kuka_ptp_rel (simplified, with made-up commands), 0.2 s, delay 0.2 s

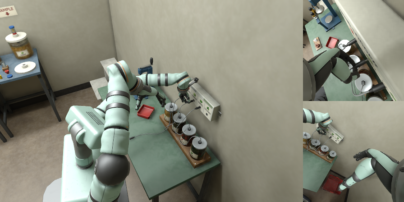R joints 168 35 -92 69 164 -120 109, 338 64 1395, 0 0 -100, 100 0 0, 81, tips 13 -10 103, 18 89 104, 3 90 105. L joints 103 65 -85 61 -117 107 -81, 639 355 1062, 36 -46 -81, 27 -78 57, 0, tips 14 -29 91, 16 -43 92, 5 -38 54. Torso joints 224. Base. Camera 212 -526 1981, 16 71 -68, 97 -24 -2

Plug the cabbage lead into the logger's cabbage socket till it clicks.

R: PTP_REL {A1 -0.20, A2 -0.14, A3 0.00, A4 -0.24, A5 -0.12, A6 0.03, A7 -0.17}
L: PTP_REL {A1 -0.02, A2 -2.15, A3 -0.32, A4 -3.96, A5 0.17, A6 -0.08, A7 -1.82}
L: GRIP(0.1)
L: SET_middle({middle_x 0.0, middle_y 0.0, middle_z -0.9})
SET_base({forward -0.3, left 0.0, turn_left 0.05})
